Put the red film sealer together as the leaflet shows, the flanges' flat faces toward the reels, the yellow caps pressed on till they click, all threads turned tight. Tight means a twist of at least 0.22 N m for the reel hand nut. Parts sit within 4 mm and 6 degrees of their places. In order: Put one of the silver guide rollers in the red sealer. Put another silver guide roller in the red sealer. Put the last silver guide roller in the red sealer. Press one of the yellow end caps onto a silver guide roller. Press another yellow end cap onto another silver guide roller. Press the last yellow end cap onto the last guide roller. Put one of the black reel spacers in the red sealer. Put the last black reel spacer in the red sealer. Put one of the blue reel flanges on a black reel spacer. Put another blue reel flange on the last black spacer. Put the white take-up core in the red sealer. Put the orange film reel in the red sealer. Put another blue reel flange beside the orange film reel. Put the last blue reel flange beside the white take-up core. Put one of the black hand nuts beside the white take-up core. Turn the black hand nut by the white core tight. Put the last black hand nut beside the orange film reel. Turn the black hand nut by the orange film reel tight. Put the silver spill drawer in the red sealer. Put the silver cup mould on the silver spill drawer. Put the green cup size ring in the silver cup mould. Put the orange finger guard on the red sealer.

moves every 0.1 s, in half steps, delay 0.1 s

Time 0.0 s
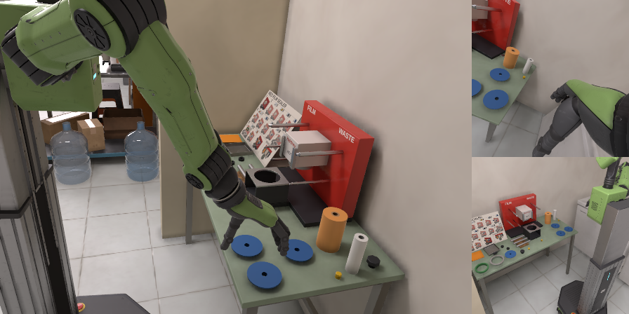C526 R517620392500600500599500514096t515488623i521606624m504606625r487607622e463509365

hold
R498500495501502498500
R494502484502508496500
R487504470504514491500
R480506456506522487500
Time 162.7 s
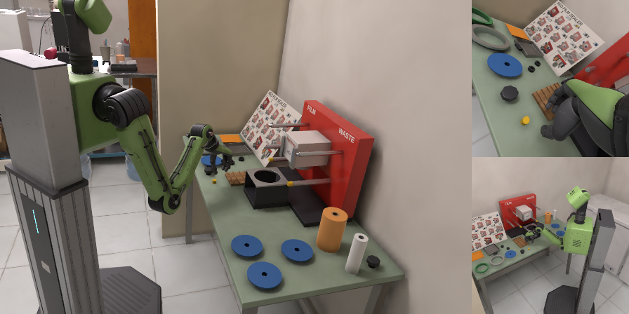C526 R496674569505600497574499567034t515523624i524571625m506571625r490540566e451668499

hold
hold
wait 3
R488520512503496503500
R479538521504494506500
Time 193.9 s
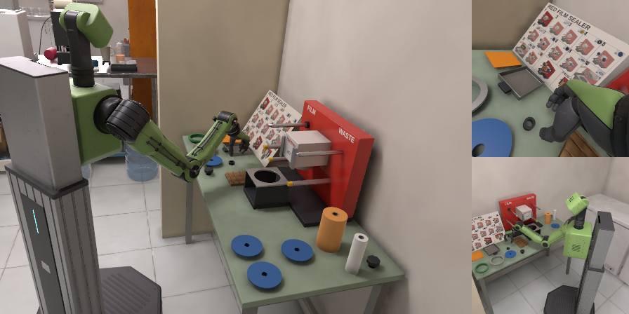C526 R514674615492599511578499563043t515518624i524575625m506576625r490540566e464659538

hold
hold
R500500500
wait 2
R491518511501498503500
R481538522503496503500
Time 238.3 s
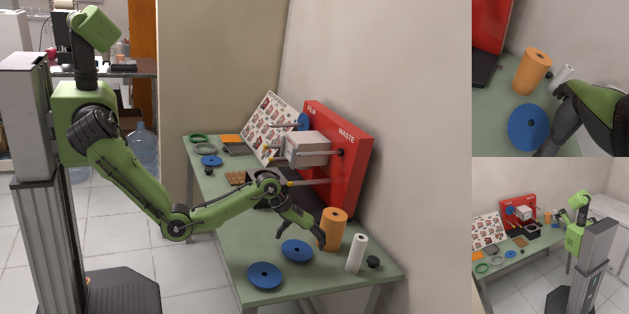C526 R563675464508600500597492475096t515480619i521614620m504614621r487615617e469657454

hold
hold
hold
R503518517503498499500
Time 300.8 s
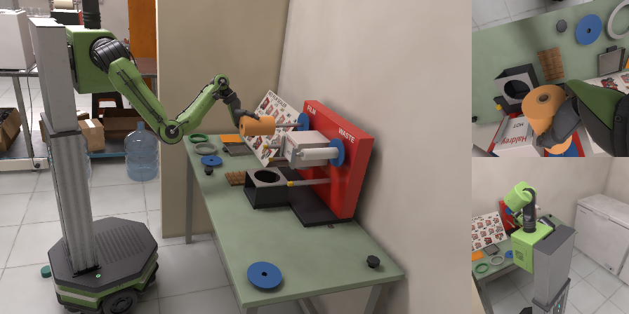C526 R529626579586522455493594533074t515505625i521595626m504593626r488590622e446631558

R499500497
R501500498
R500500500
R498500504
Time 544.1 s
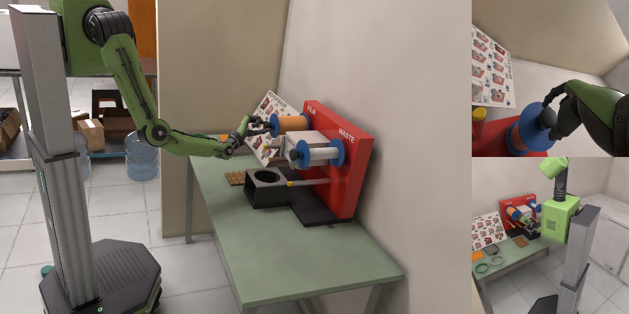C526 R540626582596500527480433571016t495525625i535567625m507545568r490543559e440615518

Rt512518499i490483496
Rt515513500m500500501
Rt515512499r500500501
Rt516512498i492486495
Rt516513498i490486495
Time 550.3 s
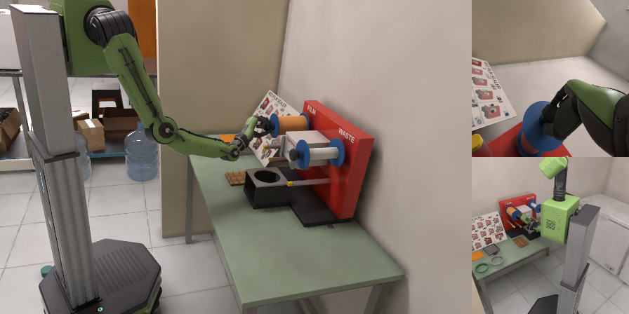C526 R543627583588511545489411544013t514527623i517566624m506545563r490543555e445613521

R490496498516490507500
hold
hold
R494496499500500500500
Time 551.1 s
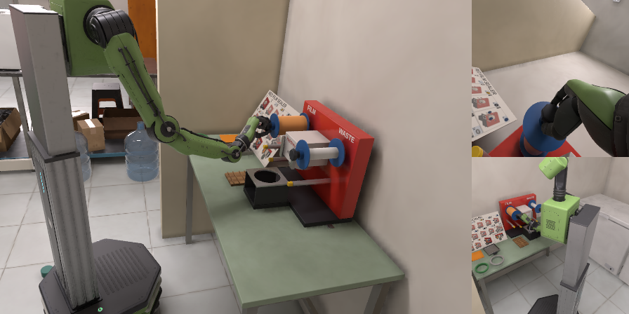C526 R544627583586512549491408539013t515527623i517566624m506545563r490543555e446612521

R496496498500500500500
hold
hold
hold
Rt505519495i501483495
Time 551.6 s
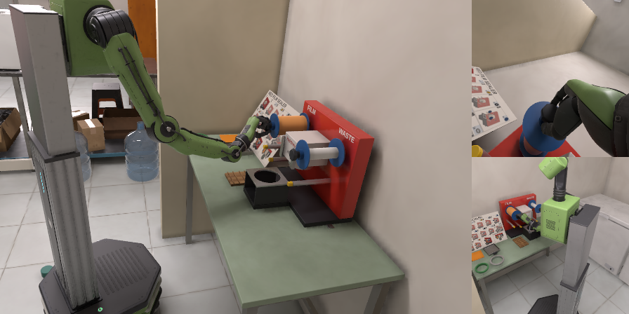C526 R544626583587512548491409540014t516526624i518565624m506545563r490543555e446612521

Rt501503499i500497499
Rt500499500i500501500
Rt500499500i500502500
Rt500498500i500503500
Rt500494500i500506501m500499502r500499502
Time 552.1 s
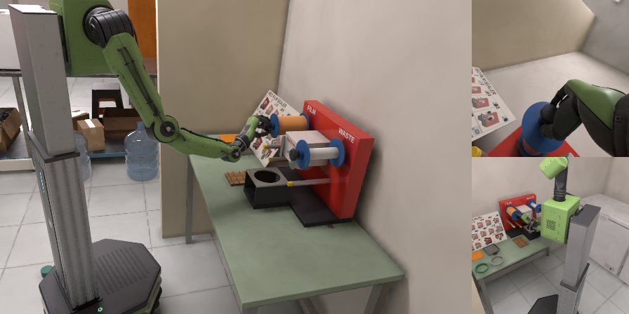C526 R543626583587512549491408539020t516522624i518569625m506545563r490543555e446612521

Rt500489500i499513501m500499506r500499505
Rt499491500i498510500m500498507r500499506
Rt499496500i498505500m500499507r500499506
Rm500500505r500499505
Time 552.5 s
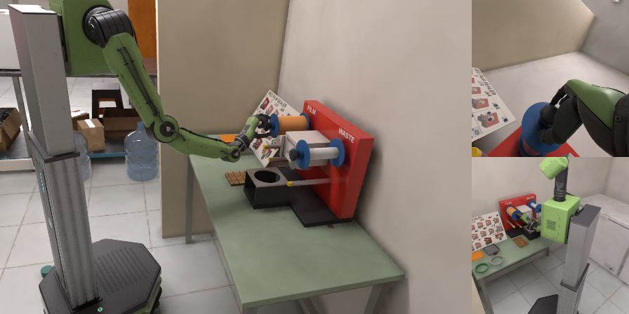C526 R543626583587512549491408539034t515512624i516580625m506543570r490541562e446612521

R497500501497502497500m500501504r500499504
R494502499491506491500
R491502500482510487500
R495500502476514485500
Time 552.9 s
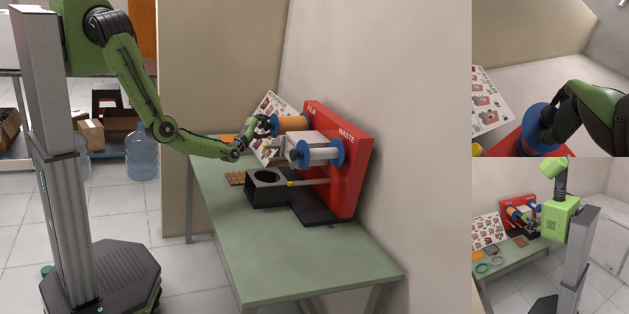C526 R542626583589511544488412546034t515513624i515580626m506544574r490540566e444613520

R497500501475516482500
R499502502476516480500
R499500502478514481500
R499500502478514481500
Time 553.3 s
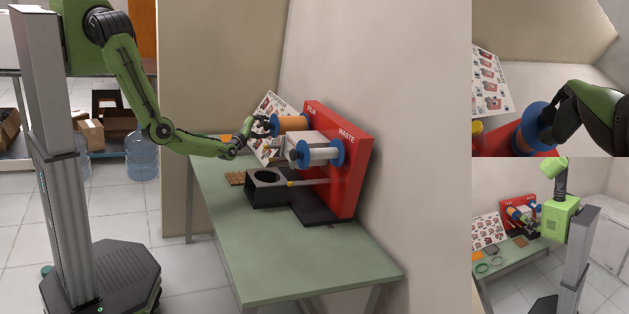C526 R542626583595505532483424563034t515513624i515580626m506544574r490540566e442614520

R499502502479514479500
R499502502479514478500
R499500502482514477500
R501502503482514477500
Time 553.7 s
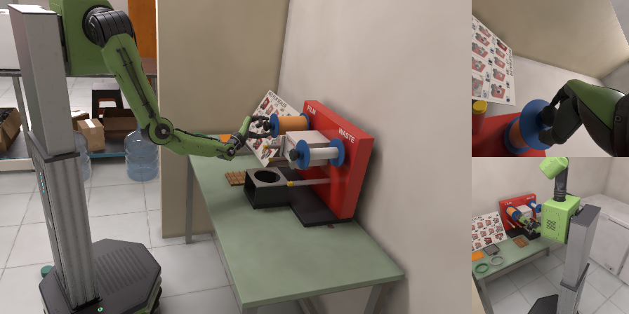C526 R542626583597493522479438576034t515513624i515580626m506544574r490540566e442614521

R501502503485514476500
R502504501490514474500
R502504501493514473500
R501502503494514475500
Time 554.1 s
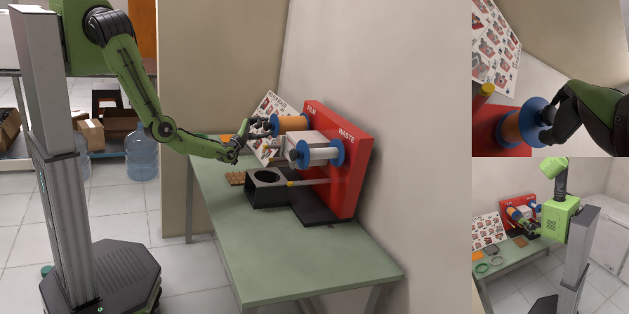C526 R542626582596475512476450583034t515513624i515580626m506544574r490540566e444613527

R499500502496512480500
R499500502498506490500
R499500502499502497500
hold
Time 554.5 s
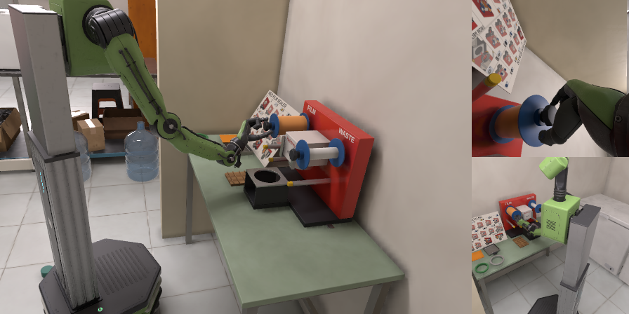C526 R542626582594467508476454586034t515513624i515580626m506544574r490540566e447612531

Rt500505501i500495500
hold
R500500500t500505500i500495500
Rt500505500i500495500
Rt500504500i500495500
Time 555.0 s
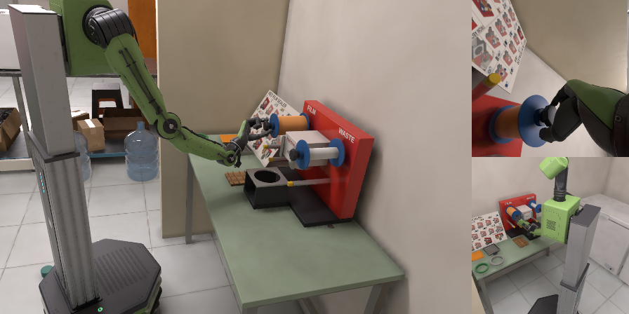C526 R542626583594467508476454586026t515518625i515575626m506544574r490540566e447612531

Rt500504500i500495500
Rt500505500i499500500
Rt500505500
Rt500510498i501488498m500500499r500500499
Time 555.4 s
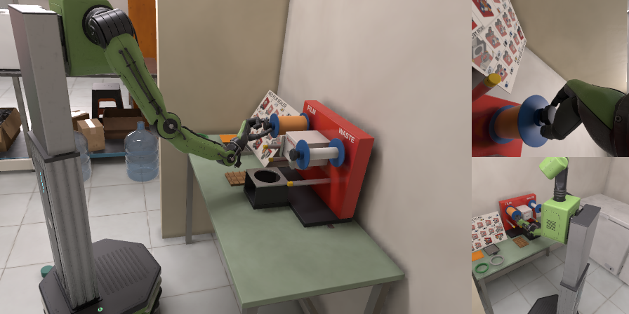C526 R542626582594467508477454586021t515523625i515573626m506544574r490540566e447612531

Rt502521494i504475493m500500497r500500497
Rt503532488i505464486
Rt503532488m500500497r500500497
R498502499501498503500t503532488m500500497r500500497
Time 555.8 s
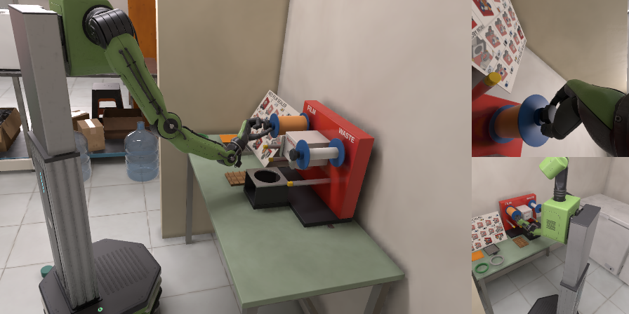C526 R543626582594467508477454586014t516526624i520566625m506544571r490540563e447612531

R496500500501494512500i501471488m500500497r500500497
R494500499503490519500m500500497r500500497
R492498499505486524500
R489494495508486526500t506531488m500500497r500501497
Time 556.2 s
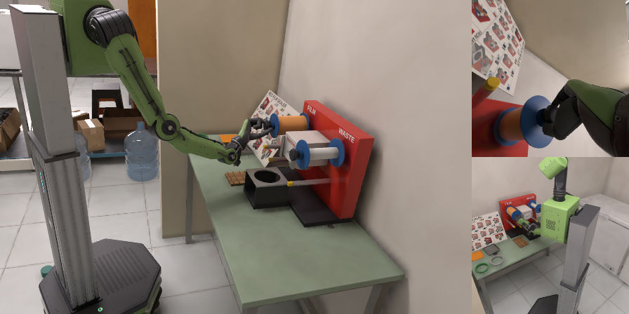C526 R543626583597479513478449583013t513527624i515566624m506544567r490540559e444613526

R489494495511486525500
R489496495514486522500m500500497
R491496496516484523500m500501498r500501499
R491496496519484522500
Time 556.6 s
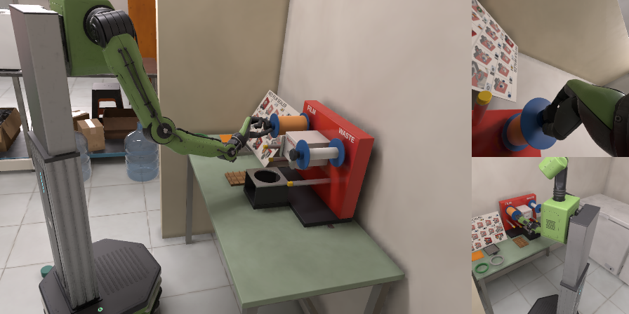C526 R543627583598494521480438576013t513527624i515566624m506544564r490542557e442614522

R489496495520486520500
R491496496520486520500
R489496495522484519500
R490496493523484517500t509531488i505472489r500501499
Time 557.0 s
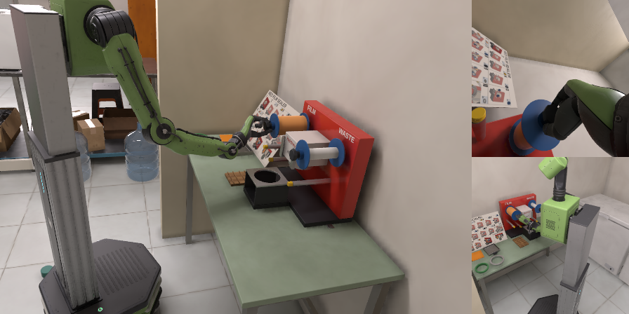C526 R543627583595505531483425565014t512527623i515566624m506545563r490542556e443614520

R492496494523484517500
R489496495523484517500
R488498497524484515500
R488498497525484513500
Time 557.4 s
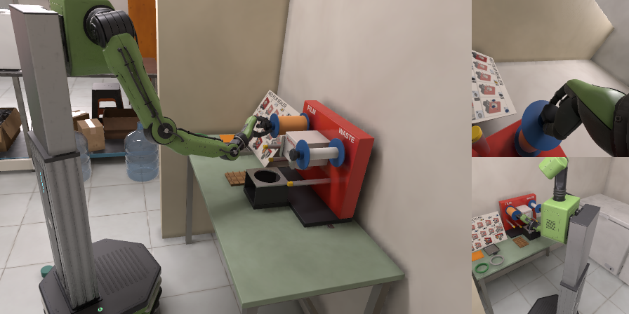C526 R544627583590510541487414550012t511528623i520566625m506545563r490543555e444613520

R488496497525484513500t512529489i500471488
R488496497520488509500
R488496497511492505500
Rt512531488
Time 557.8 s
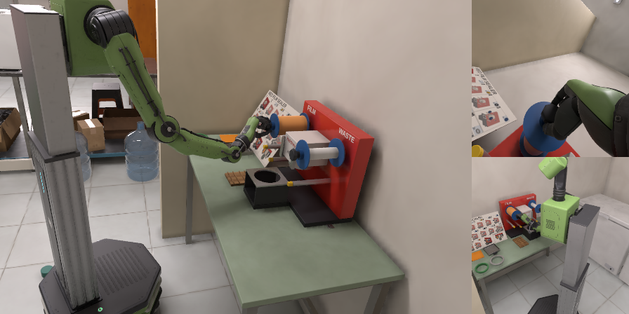C526 R543627583586512549491408538013t513527623i516566624m506545563r490543555e446612521

Ri504473489
hold
R493494497500500500500
Rt504531488i504471488
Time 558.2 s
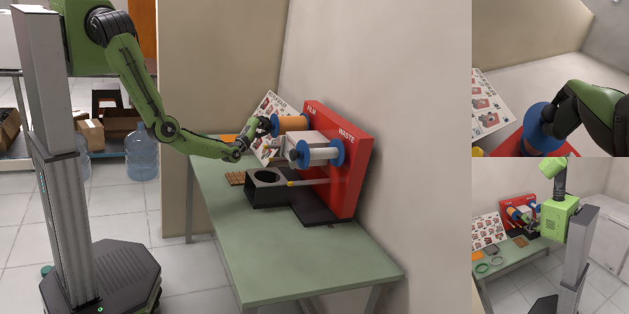C526 R544626583586512549491408539013t515527624i517565624m506545563r490543555e446612520

R492496499
hold
hold
hold
Rt503519495i502482495
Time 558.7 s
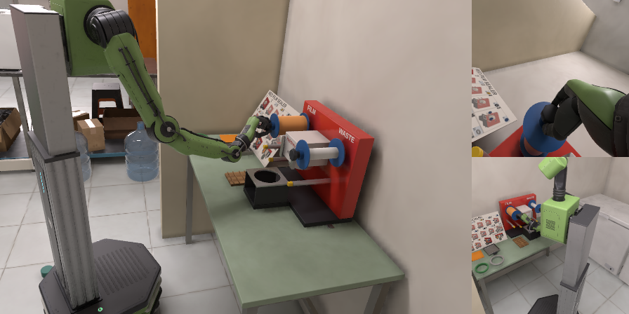C526 R543626583586512549491408539014t513526623i516565624m506545563r490543555e446612521

Rt500503499i500497499
Rt500499500i500501500
Rt500499500i500502500
Rt500498500i500503500
Rt501495499i500506500m500500502r500499502
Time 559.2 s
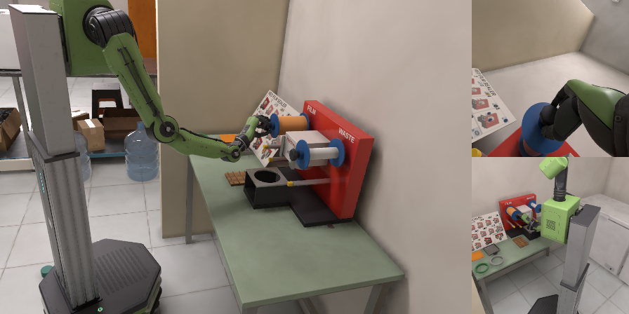C526 R543626583586512549491408538021t513521624i516569625m506545563r490543555e446612521

Rt502490500i500512501m500499505r500499505
R499500502i499512500m500500506r500497506
Rt501496501i499505501m500500506r500498506
Rm500500505r500499505
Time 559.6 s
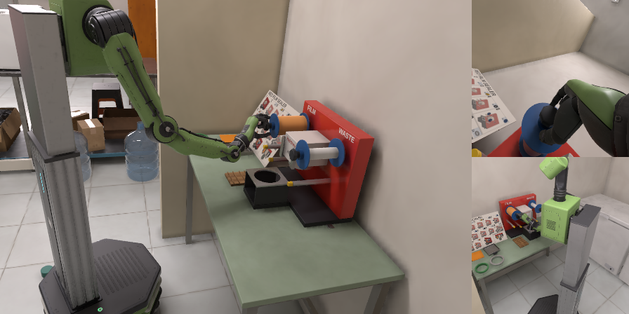C526 R543626583586512549491408538036t514512624i515581625m506544570r490540562e446612521

Ri500499500m500499504r500500504
R500500500
hold
Rm500500501
hold
R498498495
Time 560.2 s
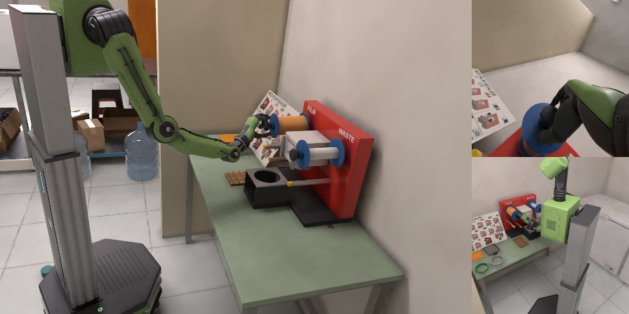C526 R543626583586512549491408538034t514513625i515580625m506543574r490540566e446612521

R494496489498498499500
R489494475497496501500
R486490458495492502500
R486492443490490508500
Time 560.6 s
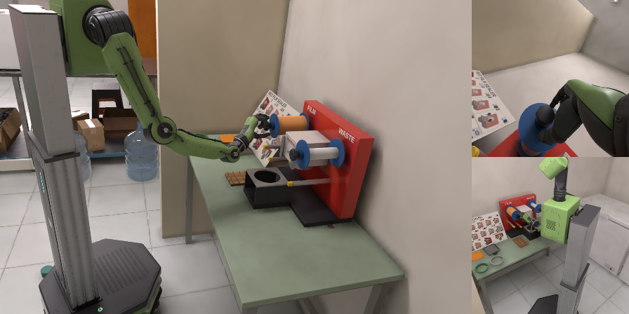C526 R541625578584514552490409540034t514513625i515580625m506543574r490540566e444612513

R491500432483490528500
R496508430478494543500
R495514438478500549500
R490518449479508552500
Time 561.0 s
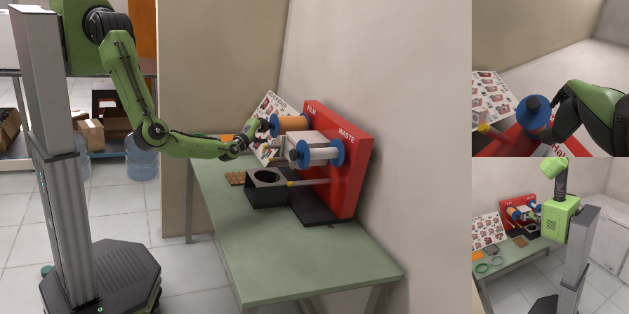C526 R539627563574544552513416553034t514513625i515580625m506543574r490540566e441605491

R485518456479514552500
R478520457480520550500
R471522456480526548500
R467522452482532545500
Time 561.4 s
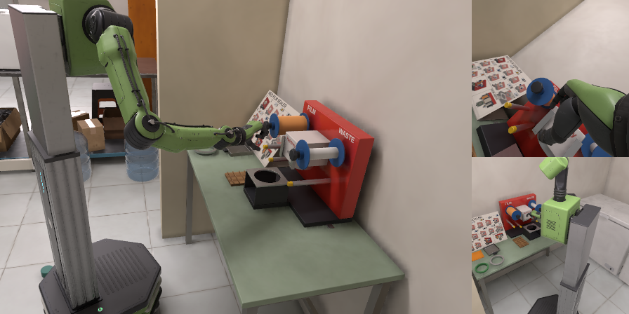C526 R533633553556576533550437559034t514513625i515580625m506543574r490540566e441594476

R461520450483536543500
R457520445483540538500
R455522440485542533500
R456522441488542527500
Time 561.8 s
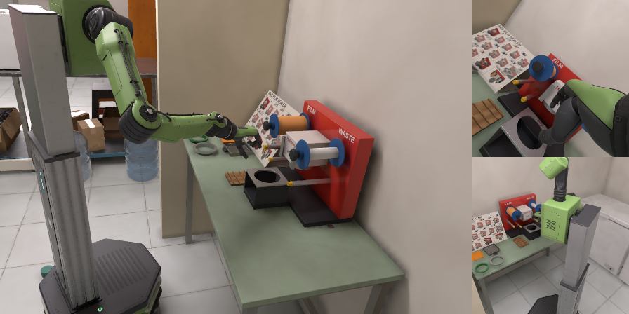C526 R523638540538592510580462546034t514513625i515580625m506543574r490540566e441585468

R462522448490538522500
R474518460492528514500
R488510479495514506500
hold
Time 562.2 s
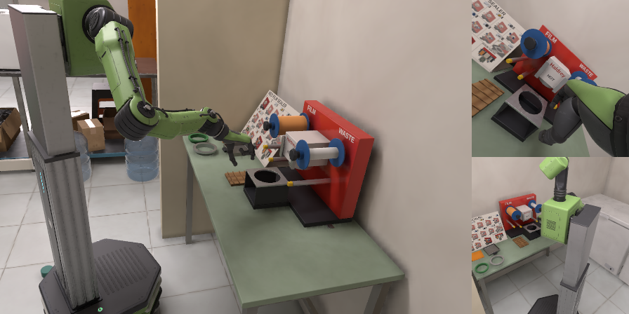C526 R517642532528596498592474529034t514513625i515580625m506543574r490540566e440584466

hold
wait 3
R499500502
hold
hold
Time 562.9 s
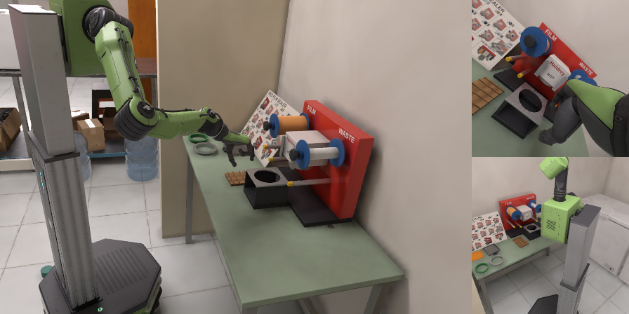C526 R517642532528596498592474529034t514513625i515580625m506543574r490540566e439584466

hold
Rt500499500i501503501m500500502
Rt500492501i503510501m499502517
Rt500483500i505517500m498522540
Rt501479499i505517500m499545544
Rt501484498i506514498m501553530
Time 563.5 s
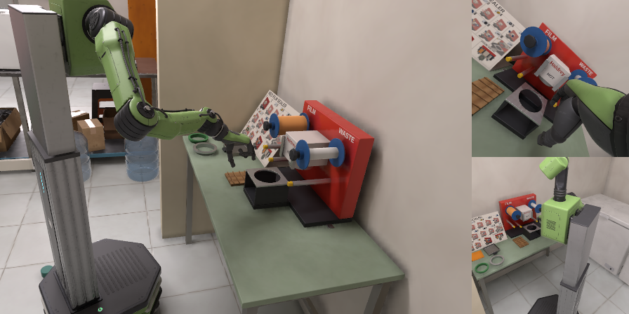C526 R517642532528596498592474529059t514500625i519595626m505555607r490540566e439584466

Ri504508498m502537510
Rt500497499i502504499m501521500
hold
hold
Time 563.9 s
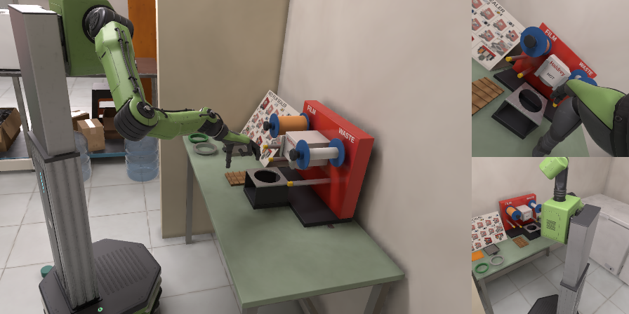C526 R517642532528596498592474529096t515488623i524606624m506604625r490540566e439584466

hold
hold
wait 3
B500500505
B500500514
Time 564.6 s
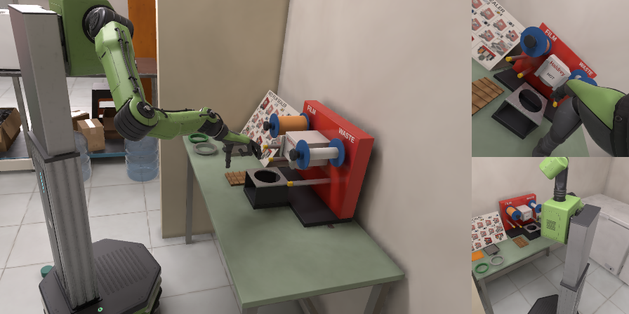C526 R517642532528596498592474530096t515488623i524606624m506606625r490540566e440584467

B500500525
R501500503 B500500536
R500500504 B500500547
B500500556
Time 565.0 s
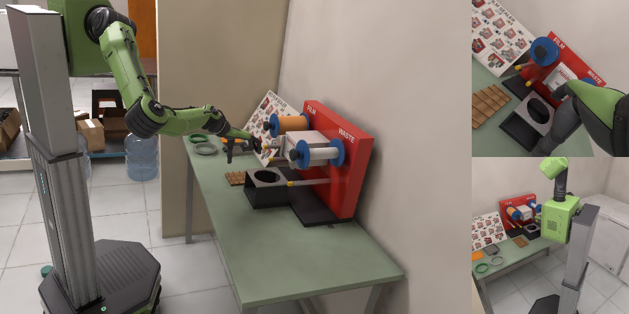C526 R519642548528596501588474539096t515488623i524606624m506606625r490540566e448585475

B500500563
R499500502 B500500569
B500500574
R499500502 B500500577
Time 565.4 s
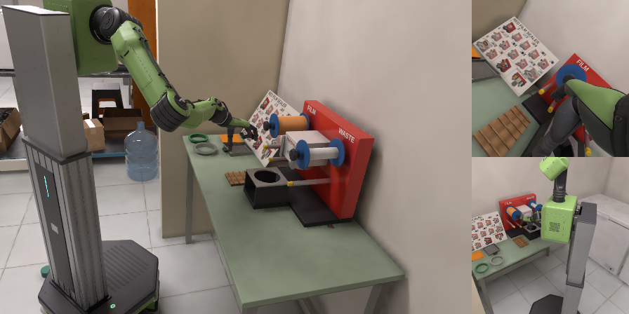C526 R516642579527596507578474556096t515488623i524606624m506606625r490540566e462585493

B500500578
B500500578
B500500576
B500500572
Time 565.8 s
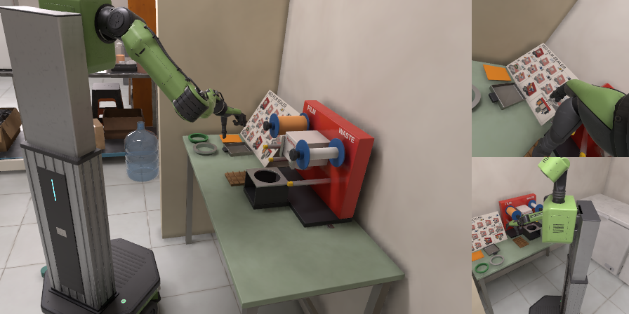C526 R505642613525596513563474573096t515488623i524606624m506606625r490540566e473585517

B500500566
B500500559
B500500551
R501500498 B500500541
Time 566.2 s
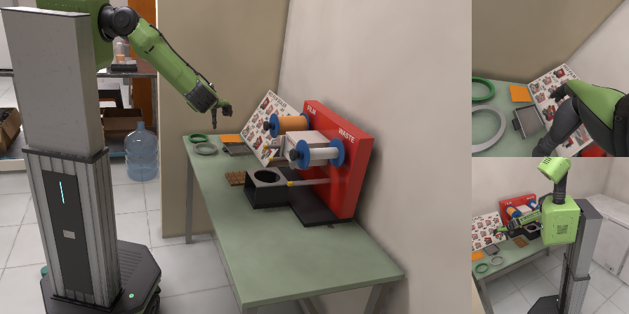C526 R492642638522596517549474583096t515488623i524606624m506606625r490540566e477585536

B500500531
B500500519
R501500498 B500500508
R502498496
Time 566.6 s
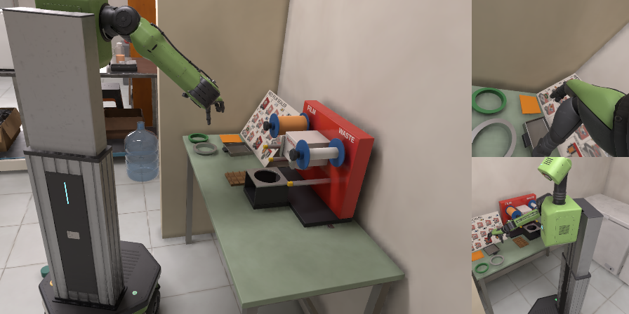C526 R486642645521596518543474586096t515488623i524606624m506606625r490540566e478585544

hold
R500500500
hold
hold
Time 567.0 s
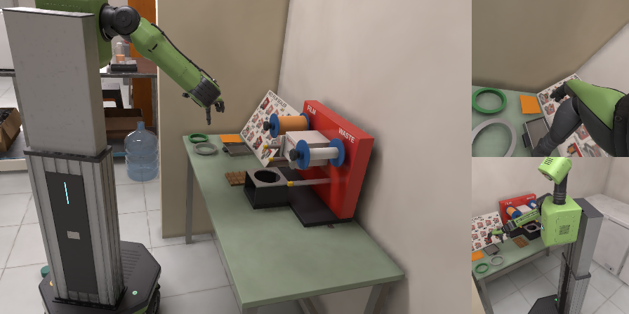C526 R486642645521596518543474586096t515488623i524606624m506606625r490540566e479584543

hold
R500502500
R500510500e500510500
R500524500e502524501
R498538499e502536501
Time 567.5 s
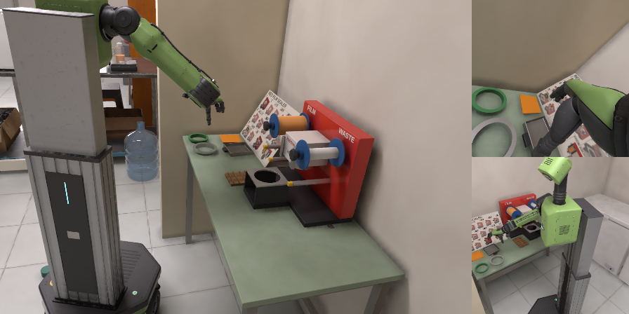C526 R486644645521596518543474586096t515488623i524606624m506606625r490540566e479587543

R498548499e498548499
R500556500e492556499
R500552500e494554499
R498546499e498546499
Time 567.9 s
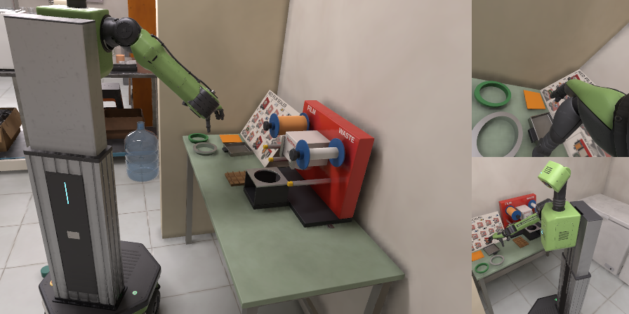C526 R486655645521596518543475586096t515488623i524606624m506606625r490540566e478599543

R500544500e500544500
R500546500e498546499
R500546500e500544500
R500544500e500542500
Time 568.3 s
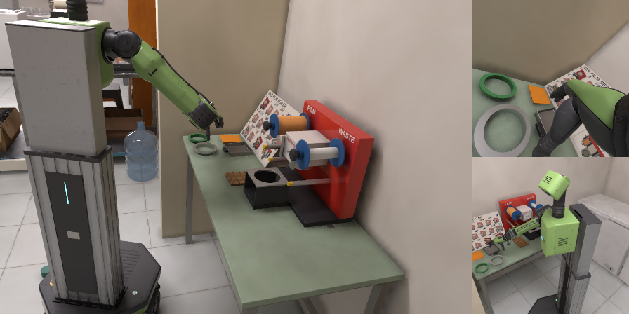C526 R486665645521596518543474586096t515488623i524606624m506606625r490540566e477609543

R498536499e506536501
R498524499e509524500
hold
R500502500
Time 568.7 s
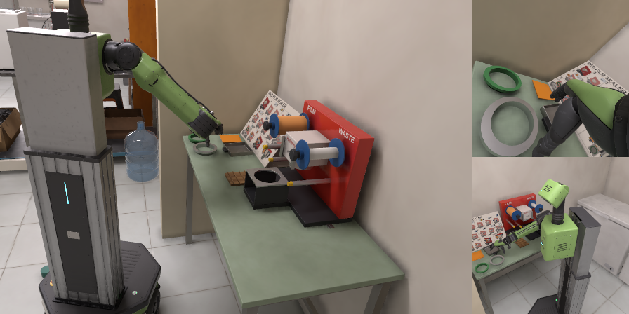C526 R486672645521596518543474586096t515488623i524606624m506606625r490540566e479614543

hold
hold
hold
R499502497500502500500t500502501i500498501m500498501
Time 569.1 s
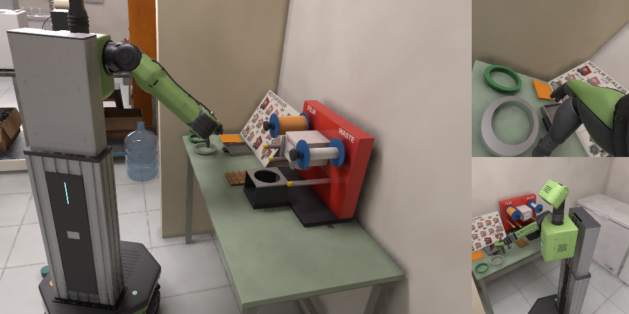C526 R486672645521596518543474586096t515488623i524606624m506606625r490540566e479614543

R503504484495518502500t500514501i500488501m500490500
R509504471489536504500t500516501i500486501m500487500
R522504470488548503500t500513500i500489500m500488500
R536504479486556502500t500512500i500490500m500488500
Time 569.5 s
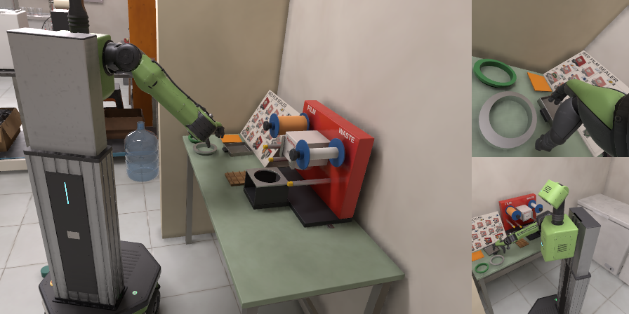C526 R489673640522597508562480576074t515504624i523592626m506593625r490540566e476618545

R549506494484560502500t500514500i500489500m500488500
R559504511485558504500t500513500i500489500m500488500
R555500529486550507500t500504500i500490500m500489500
R546496538488540508500t500502500i500495500m500495500
